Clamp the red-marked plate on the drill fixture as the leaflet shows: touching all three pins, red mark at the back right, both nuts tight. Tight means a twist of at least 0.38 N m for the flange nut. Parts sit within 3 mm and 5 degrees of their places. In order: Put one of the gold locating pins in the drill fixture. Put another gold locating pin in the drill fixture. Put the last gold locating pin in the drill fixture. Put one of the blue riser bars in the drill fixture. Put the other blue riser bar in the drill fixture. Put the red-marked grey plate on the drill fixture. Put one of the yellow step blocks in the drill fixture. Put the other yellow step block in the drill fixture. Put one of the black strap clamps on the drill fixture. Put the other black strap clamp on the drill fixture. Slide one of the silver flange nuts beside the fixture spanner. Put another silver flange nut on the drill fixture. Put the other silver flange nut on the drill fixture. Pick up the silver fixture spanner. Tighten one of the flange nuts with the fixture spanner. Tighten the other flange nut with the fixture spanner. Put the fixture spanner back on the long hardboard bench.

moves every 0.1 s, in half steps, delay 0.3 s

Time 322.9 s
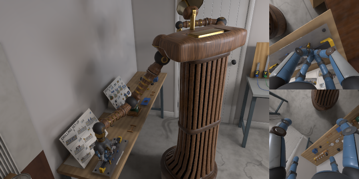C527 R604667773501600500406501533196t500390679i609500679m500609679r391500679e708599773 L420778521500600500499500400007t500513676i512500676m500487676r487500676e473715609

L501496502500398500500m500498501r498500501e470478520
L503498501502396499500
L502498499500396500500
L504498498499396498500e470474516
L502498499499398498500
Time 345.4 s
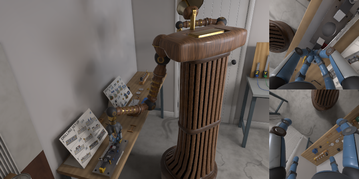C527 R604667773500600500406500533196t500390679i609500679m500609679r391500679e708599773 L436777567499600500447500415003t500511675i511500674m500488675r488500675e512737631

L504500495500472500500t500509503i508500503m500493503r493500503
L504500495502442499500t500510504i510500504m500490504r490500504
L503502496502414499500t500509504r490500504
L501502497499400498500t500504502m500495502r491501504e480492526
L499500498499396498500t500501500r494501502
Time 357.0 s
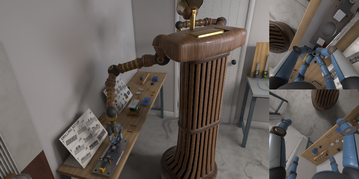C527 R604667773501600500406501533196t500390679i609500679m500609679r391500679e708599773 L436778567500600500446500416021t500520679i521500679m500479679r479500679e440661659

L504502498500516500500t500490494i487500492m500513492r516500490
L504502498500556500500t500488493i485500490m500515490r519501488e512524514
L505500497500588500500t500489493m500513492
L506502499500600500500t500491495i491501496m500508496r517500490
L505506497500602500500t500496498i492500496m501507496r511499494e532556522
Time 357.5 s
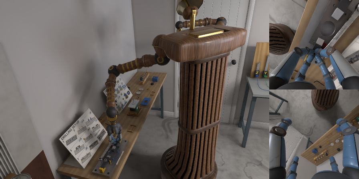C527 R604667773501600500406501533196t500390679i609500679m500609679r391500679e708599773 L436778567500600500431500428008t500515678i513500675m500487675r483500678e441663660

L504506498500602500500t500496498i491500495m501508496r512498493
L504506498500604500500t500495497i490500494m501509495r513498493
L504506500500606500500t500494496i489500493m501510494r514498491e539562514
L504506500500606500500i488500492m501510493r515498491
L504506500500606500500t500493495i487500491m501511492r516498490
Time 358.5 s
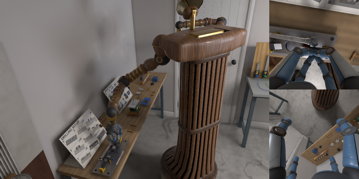C527 R604667773501600500406501533196t500390679i609500679m500609679r391500679e708599773 L436777567500600500453500588001t500511674i513500675m500490674r488501676e458692667

L506506499502612499500t500492495i483500490m500514491r517500489
L506506499502612499500e565564473
L506506499502614499500
L506506499499616498500
L508506498499618498500t500493495i484500490e572558456
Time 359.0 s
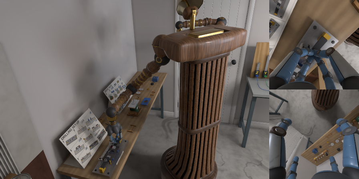C527 R604667773501600500406501533196t500390679i609500679m500609679r391500679e708599773 L435777567500600500555500584001t500510674i513500675m501489674r488500676e474711663

L508506498502618499500m500513491r516500489e567552452
L508506498502616499500t500494496r516500490e568548444
L507506496500616500500e568542444
L507506496500616500500t500494496m500514491r517501489e562534445
L507506496500612500500e553526450
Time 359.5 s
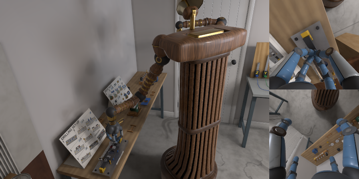C527 R604667773501600500406501533196t500390679i609500679m500609679r391500679e708599773 L435778567500600500599500487001t500509674i513499675m500489675r488499676e492726652

L507506496500608500500m500515491e545520456
L507506496499604498500t500493496e537516463
L507506496499602498500e530512466
L507506496502602499500e526510471
L506506495502602499500m500514491e521508476
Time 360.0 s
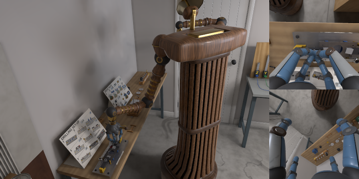C527 R604667773500600500406500533196t500390679i609500679m500609679r391500679e708599773 L435778567500600499527499404001t500509674i513500675m500489674r487500676e508735636

L506506495500590500500t500494496i485500491m500513492e518506482
L506506495500552500500i486500491r516500490
L504506495499518498500m500512492
hold
hold
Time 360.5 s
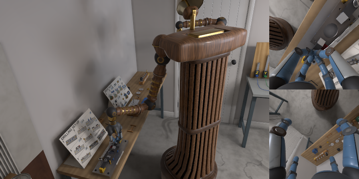C527 R604667773500600500406500533196t500390679i609500679m500609679r391500679e708599773 L436778567499600500449500414001t500510675i512500675m500489674r487500676e513737631

L504504495t500495497i487500492m500511493r515500491
L504502495500498500500t500499498i493500495m500506496r509500494
L504500495500488500500t500506503i502500501m500496502r499500500
L504500495500472500500t500511504i508500503m500490504r492500502
L504498495500442500500t500510504i509500504r492500503
L501500497502414499500r492501503
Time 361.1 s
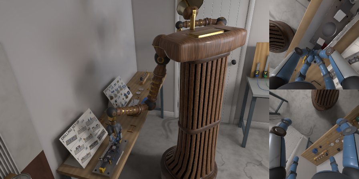C527 R604667773500600500406500533196t500390679i609500679m500609679r391500679e708599773 L436778567499600500450499413003t500511675i512500675m499489674r486500676e513737631

L500500500501402497500r494501503e477492525
L500500500499398498500r498500501
L500500500500396500500r501500499e473488534
L501498497500396500500r502500499
L500498500500394500500e459480546
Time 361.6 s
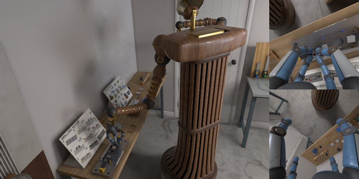C527 R604667773500600500406500533196t500390679i609500679m500609679r391500679e708599773 L436777567500600500517500401022t500521679i521500679m500480678r477500680e510736634

L502500499499390498500
L502500499499388498500e444468554
L502498499500386500500
L500498500500386500500e434452555
L499498498499388498500
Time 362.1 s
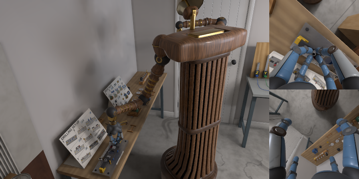C527 R604667773500600500406500533196t500390679i609500679m500609679r391500679e708599773 L436778567500600500597500476022t500521679i521500679m500479678r479500679e497729648

L501498497499388498500
L501498497499388498500e432438542
L501498497499388498500
L500498500499388498500
L502498499499388498500e439432525
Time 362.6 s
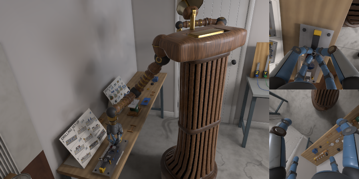C527 R604667773500600500406500533196t500390679i609500679m500609679r391500679e708599773 L436778567500600500565500576022t500521679i521500679m500479678r479500679e478714661

L501498497500390500500
L501498497500392500500
L502498499499392498500
L502496499499394498500e453432509
L502496499499396498500
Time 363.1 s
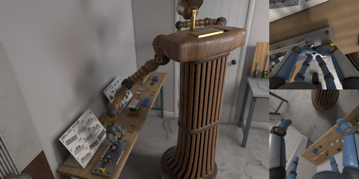C527 R604667773500600500406500533196t500390679i609500679m500609679r391500679e708599773 L436778567500600501474499596022t500521679i521500679m500479678r479500679e464699666

L502498499499398498500
L501498497497398499500e465440498
L500498500497398499500
L502498499500398500500
L502498499500398500500
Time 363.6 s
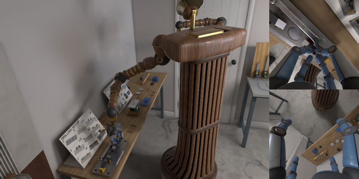C527 R604667773500600500406500533196t500390679i609500679m500609679r391500679e708599773 L436778567500600501404500528022t500521679i521500679m500479678r479500679e451682665

L502496499499398498500e472444485
L502496499499400498500
L502498499500418500500
L502498499500458500500
hold
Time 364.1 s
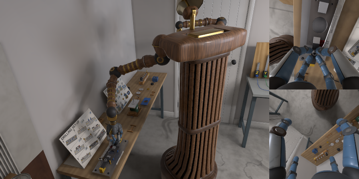C527 R604667773501600500406500533196t500390679i609500679m500609679r391500679e708599773 L436778567500600500431500427022t500521679i521500679m500479678r479500679e441663660

hold
L504500500t500499500i499500500m500501500r501500500
L504502500500500500500t500495500i495500500m500504500r505500500
hold
L502500499500508500500t500500499i499500500m501500500r501500500
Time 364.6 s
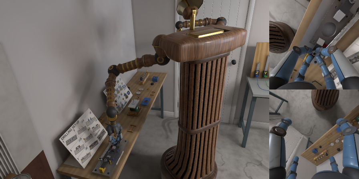C527 R604667773501600500406501533196t500390679i609500679m500609679r391500679e708599773 L436778567500600500446500416022t500521679i521500679m500479678r479500679e440661659

L502502499500544500500t500497497i494500495m500506496r507500495e509518509
L504504498500580500500t500492494i487500491m500513491r515500490
L504502498500596500500t500486492i480500487m500521487r522500486
L504502498500600500500i484500490m500518489e529552521
L504504498501602502500t500493496i491500494m501510494r512500493
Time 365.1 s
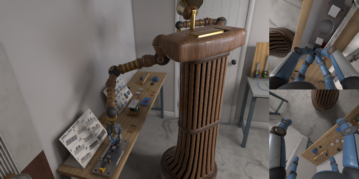C527 R604667773501600500406501533196t500390679i609500679m500609679r391500679e708599773 L436778567500600500428500431014t500517677i515500677m500484677r482500678e441663660

L502504499501604502500i490500494m501511494r513499493
L502504499500606500500t500494497i488500493m501512493r514499492e538562516
L503504501500606500500t500493496i487500492m501513492r515499491
L504506500500604500500t500492495i486499491m501514491r516499490
L504506500502604499500e545562504
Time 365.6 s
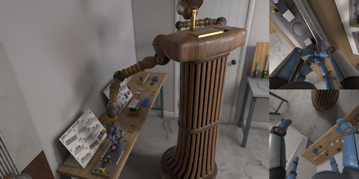C527 R604667773501600500406501533196t500390679i609500679m500609679r391500679e708599773 L436778567500600500405500532003t500512674i511501674m499489674r487501675e451681666

L504506500502606499500t500491494i484499489m500516489r517499488
L505506502502608499500t500490494i483500489r518499488
L505506502500608500500i482500488m500518488r519499487e557566493
L507506501500610500500
L507506501502610499500
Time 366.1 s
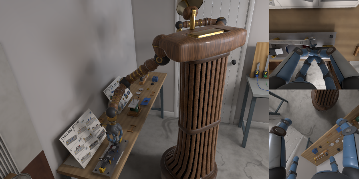C527 R604667773501600500406501533196t500390679i609500679m500609679r391500679e708599773 L435778567500600500477500597003t500512674i511500674m500489674r488501675e463699666

L509506500501612497500e563564474
L509506500501614497500e566562470
L509506500502614499500t500490493i481500487m500518487e570564461
L509506500502616499500e574560455
L510506497501616497500e574554451
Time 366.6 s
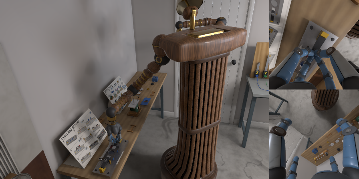C527 R604667773501600500406501533196t500390679i609500679m500609679r391500679e708599773 L435778567500600499567501574003t500512674i512500674m500489675r488500675e477713662

L510506497499616498500e571550445
L510506497500614500500e566544445
L509506495502614499500e561536444
L507506496501612497500e553528446
L507506496500608500500e546522454
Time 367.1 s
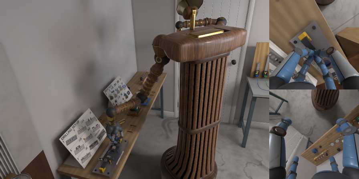C527 R604667773501600500406501533196t500390679i609500679m500609679r391500679e708599773 L435778567500600499596500472003t500511674i511499674m500488675r488500675e496728649

L507506496500606500500e539516462
L506506495500602500500e530512466
L506506495502600499500e526510471
L506506495499600498500e521508476
L506506495499598498500
